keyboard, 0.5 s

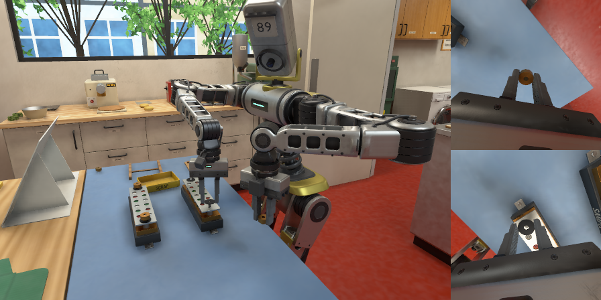R -52 416 804, 0 100 -10, -100 0 -1, 30. L 90 393 657, 0 100 0, 78 0 -63, 25. Base. Camera 513, 0 31 95, 100 1 0

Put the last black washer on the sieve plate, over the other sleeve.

R> f8 x8 L> x25
